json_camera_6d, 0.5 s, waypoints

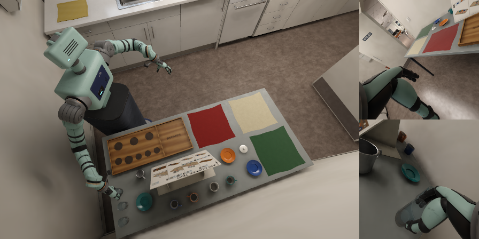R -410 477 1068, 1 39 92, 69 67 -29, 43, tips 13 10 104, 18 66 105, 3 66 105. L -123 -368 1264, 2 39 92, -98 -15 8, 81, tips 13 10 103, 18 -89 104, 3 -89 105. Base. Camera 2066, -2 -40 -92
{"right": {"position": [-0.410, 0.477, 1.068], "rotation": [0.726, -0.636, 0.261, 0.688, 0.665, -0.291], "gripper": 0.043, "thumb": [0.013, 0.010, 0.104], "index": [0.018, 0.066, 0.105], "middle": [0.003, 0.066, 0.105]}, "left": {"position": [-0.123, -0.368, 1.264], "rotation": [-0.175, 0.906, -0.386, -0.985, -0.155, 0.083], "gripper": 0.081, "thumb": [0.013, 0.010, 0.103], "index": [0.018, -0.089, 0.104], "middle": [0.003, -0.089, 0.105]}, "base": [0.000, 0.000, 0.000]}

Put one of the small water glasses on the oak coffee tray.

{"right": {"position": [-0.409, 0.445, 1.025], "rotation": [0.720, -0.642, 0.263, 0.694, 0.656, -0.298], "gripper": 0.028, "thumb": [0.014, 0.024, 0.102], "index": [0.017, 0.056, 0.104], "middle": [0.004, 0.061, 0.104]}, "left": {"position": [-0.123, -0.368, 1.264], "rotation": [-0.175, 0.906, -0.387, -0.984, -0.154, 0.083], "gripper": 0.081, "thumb": [0.013, 0.010, 0.103], "index": [0.018, -0.089, 0.104], "middle": [0.003, -0.089, 0.105]}, "base": [0.000, 0.000, 0.000]}
